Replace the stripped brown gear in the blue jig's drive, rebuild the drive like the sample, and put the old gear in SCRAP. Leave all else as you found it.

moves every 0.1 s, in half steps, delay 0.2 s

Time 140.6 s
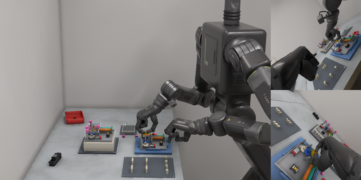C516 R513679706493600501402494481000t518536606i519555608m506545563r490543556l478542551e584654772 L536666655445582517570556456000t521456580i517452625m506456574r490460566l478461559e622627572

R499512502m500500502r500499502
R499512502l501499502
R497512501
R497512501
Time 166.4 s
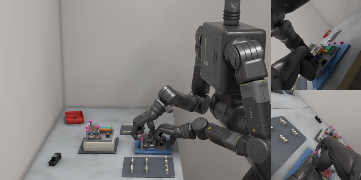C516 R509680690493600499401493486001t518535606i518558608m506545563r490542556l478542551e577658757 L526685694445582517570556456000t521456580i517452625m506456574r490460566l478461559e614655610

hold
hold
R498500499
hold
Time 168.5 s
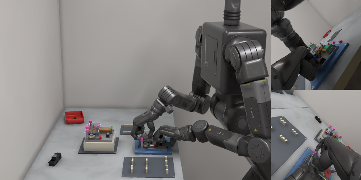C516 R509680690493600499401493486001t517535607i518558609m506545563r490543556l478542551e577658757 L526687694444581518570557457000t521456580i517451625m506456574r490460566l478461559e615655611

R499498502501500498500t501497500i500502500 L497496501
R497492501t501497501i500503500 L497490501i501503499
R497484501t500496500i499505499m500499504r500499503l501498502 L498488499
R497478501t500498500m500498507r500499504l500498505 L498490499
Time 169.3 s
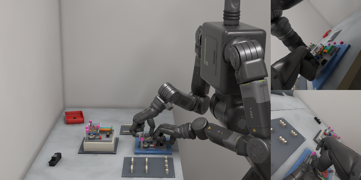C516 R509676691493600499401493486008t518530607i518564608m506543569r490541560l478540554e576658757 L526685694445582517570556456000t521456580i518455624m506456574r490460566l478461559e614655611

R548496593500504500500m500500502r500500502l500500502 Li499496501
R551508597501504498500e564460606
R548520593501506498500l500500502e566446610
R545534590e568434606 Li500498501
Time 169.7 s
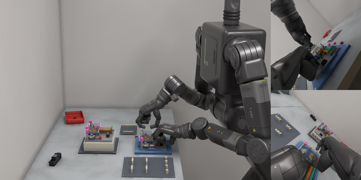C516 R516672702493600499401493488009t518530607i518564608m506544574r490540565l478540556e585655769 L526685695445582517570556456000t521456580i518455623m506456574r490460566l478461559e614655611

R540550578500506500500l501500502e565432591
R532564564
R521564543502504501500 Li499499500
R511554522502504501500
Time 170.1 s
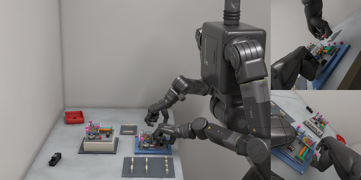C516 R527678723493600499401493492009t518530607i518564608m506543574r490540566l478539559e598643790 L526685695445582517570556456000t521456580i518453624m506456574r490460566l478461559e614655611

R503536506
hold
hold
Li500498501
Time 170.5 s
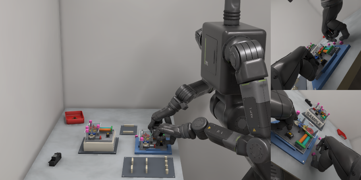C516 R530689729493600500400493494009t518530607i518564608m506543574r491540566l479539560e604638795 L526685695445582517570556456000t521456580i518454624m506456574r490460566l478461559e614655611

hold
hold
hold
R499500497
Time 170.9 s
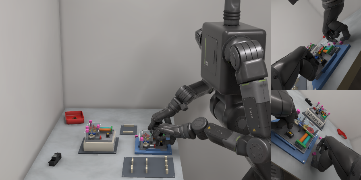C516 R530689729493600500400493494009t518530607i518564608m506543574r491540566l479539560e604638795 L526685695445582517570556456000t521456580i518453624m506456574r490460566l478461559e614655611

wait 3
R498508499
R497518501
R497520501
R498512499t500503500i500497500
R498506499t499505500i500495500
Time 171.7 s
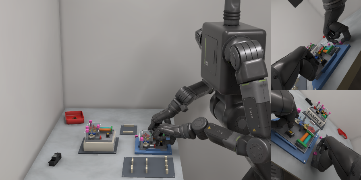C516 R530691729493600500400493494009t518530607i518564608m506543574r491540566l479539560e604638794 L526685695445582517570556456000t521456580i518453624m506456574r490460566l478461559e614655611

R498504499i500495500
R498502499t500503500i501495500
Ri501495500
Rt501501498i501496497
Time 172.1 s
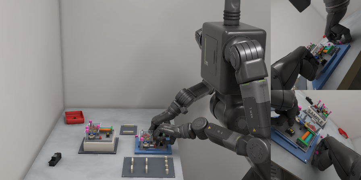C516 R530693729493600500400493494003t517534607i518560608m506543574r491540566l479539560e605639794 L526685695445582517570556456000t521456580i518453624m506456574r490460566l478461559e614655611

R498500499t501509494i502489493m500500497r500501498l500500498
R498496499t503518489i504483487r500500497
R498488499t503520488i504482487m500500497l501500497
R498476499t503522487i505479486m500500497r500500497
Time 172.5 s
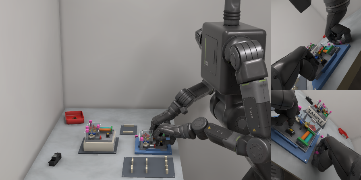C516 R530693729493600500400493494001t518534606i519558607m506543574r491540565l479539559e605639794 L526685695445582517570556456000t521456580i518453624m506456574r490460566l478461559e614655611

R499468497t501520488i504481487m500500497r500500497l501500498
R499474497t500515491i504484490m500500497l500500498
Rt499511494i503488493m500500497r499500497l500500498
Rt498509495i502489494m500500497l500500498
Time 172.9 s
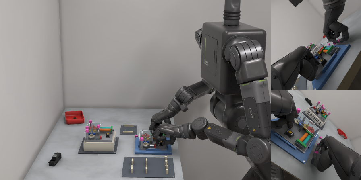C516 R530689729492600500400492494001t520535606i518558608m507543569r491540562l480539556e604638794 L526685695445582517570556456000t521456580i518453624m506456574r490460566l478461559e614655611

Rm500500497r500501497l500500498
R498500499t501509495m500500497l500501498
R496488498501502498500t503511494i502489493m500501498r500501498l500501498
R494468494e489504499
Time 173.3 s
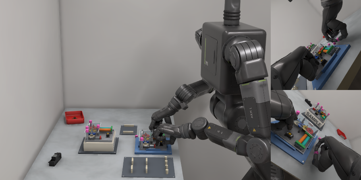C516 R530688729493600500400493494001t516535606i519558608m507543566r490540559l479540554e604638795 L526685695445582517570556456000t521456580i518453624m506456574r490460566l478461559e614655611

R483444477500504500500e476522481
R466430453500504500500m500501499r499501499l500501499
R450434428500506500500i500488493
R438450411500506500500t502512494i500488492r500502499
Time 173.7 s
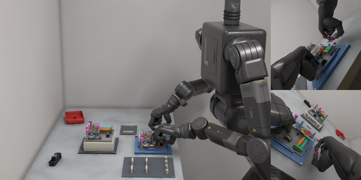C516 R528682728493600500400493496001t517535606i521557608m507544564r490541557l479541552e602640793 L526685695445582517570556456000t521456580i518453624m506456574r490460566l478461559e614655611

R433474404501506498500t502513494i500487492
R432492401501506498500t502514493
R441510415500506500500i501486491e439528406
R459524440t502515492
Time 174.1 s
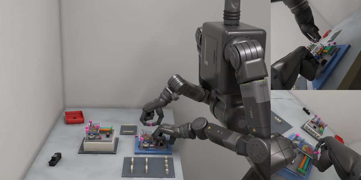C516 R517673712493600500400493500002t517534606i520557608m507545563r490542556l478542551e588654772 L526685695445582517570556456000t521456580i518453624m506456574r490460566l478461559e614655611

R476528469t503517491i502483489
R489522487498502499500t503519489i502482487
R495512497t503520488i503481486
hold
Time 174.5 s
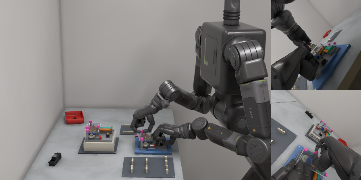C516 R509676699493600501400493503002t517535606i520557609m507545563r490543556l478542551e580658758 L526685694445582517570556456000t521456580i518453624m506456574r490460566l478461559e614655611

hold
Rt503518489i504482487
Rt502514493i503486491m500500499r499501499l500501499
Rt501511495i502488493
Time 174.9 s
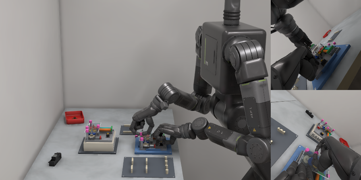C516 R508678699494600500400494504002t518535606i518558609m507545563r490543556l478542551e580658757 L526685695445582517570556456000t521456580i518453624m506456574r490460566l478461559e614655611

hold
hold
R499500502
hold
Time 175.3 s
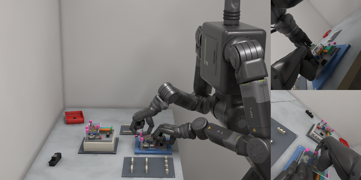C516 R508678699494600500400494504001t519535607i518557609m507545562r490543555l478542550e580658757 L526685695445582517570556456000t521456580i518453624m506456574r490460566l478461559e614655611

Rt500511494i503487492m500500501r500500501l501499501
Rt500512494
Ri503487491
Ri503486491
R498500499
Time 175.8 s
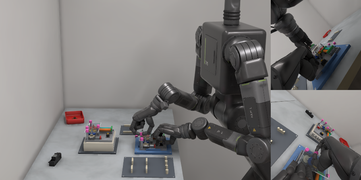C516 R508678699494600500400494504001t519535607i518557609m507545563r490543556l478542551e580658758 L526685695445582517570556456000t521456580i518453624m506456574r490460566l478461559e614655611

R498502499
R498504499
R498506499t499513493
R498508499i503485490
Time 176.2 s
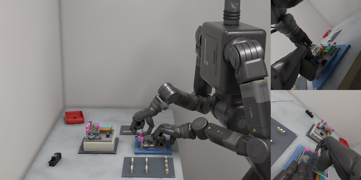C516 R508678699494600500400494504001t519535607i519557609m507545563r490543556l478542551e580658758 L526685695445582517570556456000t521456580i518453624m506456574r490460566l478461559e614655611

R498510499t500514493
R500514500t500515492i503484489
R499512502t500516491i504483488
R499514502t500517490i504482487
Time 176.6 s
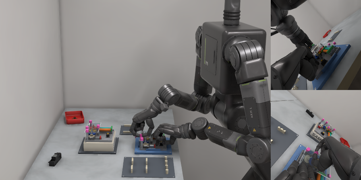C516 R508680698493600500400493504002t519535607i518557609m507545563r490543556l478542551e580658758 L526685694445582517570556456000t521456580i518453624m506456574r490460566l478461559e614655611

R499516502t501519489i505480485
R499514502t501521487i505478483
Rt501522487
R497500501
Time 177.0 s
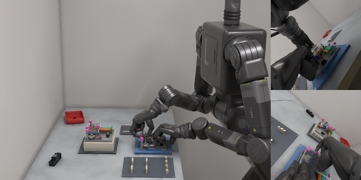C516 R508680698493600500400493504002t519535606i518557608m507545563r490543556l478542551e581658758 L526685695445582517570556456000t521456580i518453624m506456574r490460566l478461559e614655611

hold
R497500501500500500500
hold
hold
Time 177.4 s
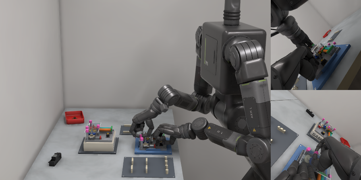C516 R508680698494600500400494504002t519535606i518557609m507545563r490543556l478542551e581658758 L526685694445582517570556456000t521456580i518453624m506456574r490460566l478461559e614655611

hold
R500504500t500518490i504481486m500500499r500500499l500501499
R500506500t501519489i505480485
R499510502t501521487i505479483
R499514502t501522486i505478482
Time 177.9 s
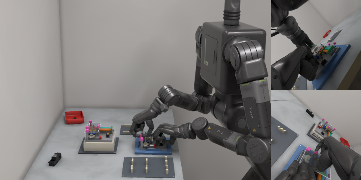C516 R508680699493600500400493504002t518535606i519557609m507545563r490543556l478542551e581658758 L526685694445582517570556456000t521456580i518453624m506456574r490460566l478461559e614655611

R499516502t501522487m500500501l500499501
hold
R497500501
hold
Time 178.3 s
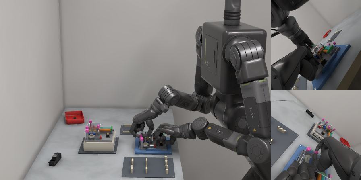C516 R508680699493600500400493504002t518535606i518558608m507545562r490543555l478542550e581658758 L526685694445582517570556456000t521456580i518453624m506456574r490460566l478461559e614655611

hold
hold
hold
hold
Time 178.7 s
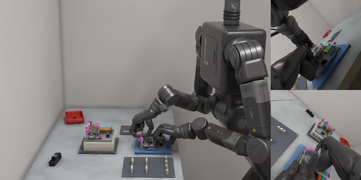C516 R508680699493600500400493504002t518535607i519557609m507545563r490543555l477542551e581658758 L526685694445582517570556456000t521456580i518453624m506456574r490460566l478461559e614655611

R500496500
R500492500
R500486500
R499486502t500518489i504481485m500500499l501500500
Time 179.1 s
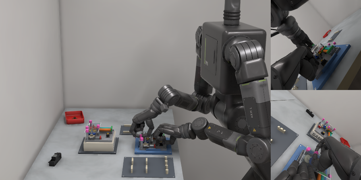C516 R508680699493600500400493504002t518535607i519557609m507545563r490543555l477542551e581658758 L526685694445582517570556456000t521456580i518453624m506456574r490460566l478461559e614655611

R499488502t499514493i503484489r500501499l501501499
Rt499510495i502488491
hold
Rt502510495i500488492r500500501
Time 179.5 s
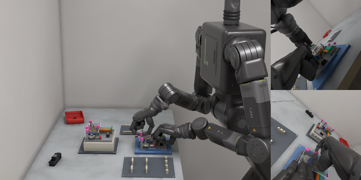C516 R508678699493600500400493504002t517535607i519557609m507545562r490543555l478542551e581658757 L526685695445582517570556456000t521456580i518453624m506456574r490460566l478461559e614655611

hold
R497502496t505510495m500500501l500499501
hold
R497502496
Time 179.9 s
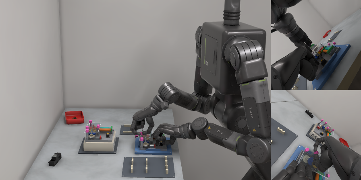C516 R508678699493600500400493504000t514536606i524555607m507545562r490544555l478543550e581658757 L526685695445582517570556456000t521456580i518453624m506456574r490460566l478461559e614655611

R497502496t505511494i497489492
R496504498t505512494i497488492
R498504499t506513493i498487491
R499506502t505514494
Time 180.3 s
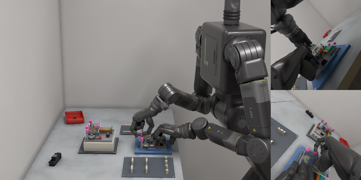C516 R508678698493600500400493504000t515535606i523555608m507545563r490544556l478542551e580658757 L526685695445582517570556456000t521456580i518453624m506456574r490460566l478461559e614655611

R500510500i502486490
R500514500i502485489
R498514499t502515493i503482487
R500514500t501512495i504484489
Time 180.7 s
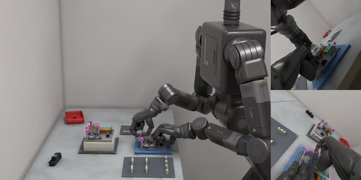C516 R508679698493600500400493504000t519537605i519556609m507545563r490544556l478542551e581658757 L526685695445582517570556456000t521456580i518453624m506456574r490460566l478461559e614655611

R499516502t501514493i504482487
R498512504t501515493i504483488
R498512508503500499500t502515492i504484488
Rt503516491
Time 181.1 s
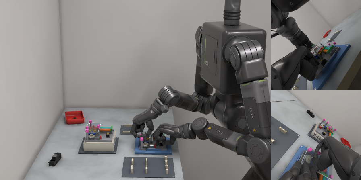C516 R508681697493600499400493503000t519540604i519552606m507545563r490544556l478542551e581658757 L526685694445582517570556456000t521456580i518453624m506456574r490460566l478461559e614655611

R498512508t503517491i504484488
R497500501500500500500
hold
Rt503519488i504483489
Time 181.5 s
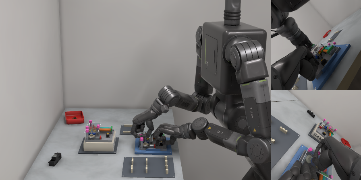C516 R508681697493600500400493502000t519540604i520551605m507545563r490544556l478542551e581658757 L526685694445582517570556456000t521456580i518453624m506456574r490460566l478461559e614655611

Rt502519487i504483488
Rt502520486i504482487
Rt502521485i504482486
R497504505t503521485
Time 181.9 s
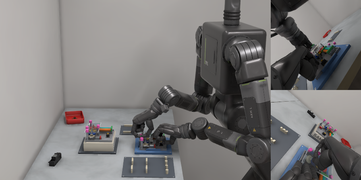C516 R508680697493600499400493502000t519541605i520550606m507545563r490544556l478542551e581658757 L526685694445582517570556456000t521456580i518453624m506456574r490460566l478461559e614655611

R497508505t503520486i504484487
R495512504t502518488i503485489r500499500
R495516504m500500501r500499501l501500501
R497518505
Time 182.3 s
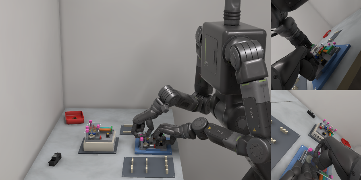C516 R508680697493600499400493502000t519541606i520549607m507545563r490544556l478542551e581658757 L526685694445582517570556456000t521456580i518453624m506456574r490460566l478461559e614655611

hold
R497500501500500500500
R496500503
Rt502516489i503487490
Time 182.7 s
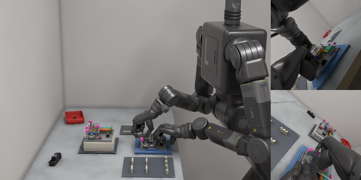C516 R508680697493600499400493502000t519541606i520549607m507545564r490543557l478542552e581658757 L526685694445582517570556456000t521456580i518453624m506456574r490460566l478461559e614655611

Rt501512492i502490493m500499501r500500501l500499501
Rm500499502r500499502
Rt501513492
Rm500500502l501500501
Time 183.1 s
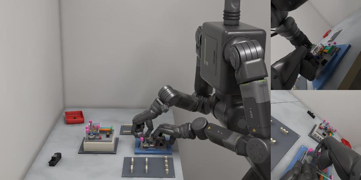C516 R508680696493600499400493502000t519541606i520549607m507545564r490543557l478541552e581658757 L526685694445582517570556456000t521456580i518453624m506456574r490460566l478461559e614655611

R497500505501502498500
R497498505t501512492i502491493
R497492505t501511493
R495488504l500500501
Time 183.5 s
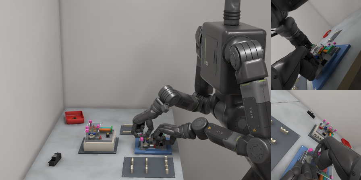C516 R508680696493600499400493502000t519542607i520549607m507544566r490542559l479541553e581658757 L526685694445582517570556456000t521456580i518453624m506456574r490460566l478461559e614655611

R495484504t501513492i502490493
hold
Rt501512492i502491493
Rt501511493i502491494m500500501
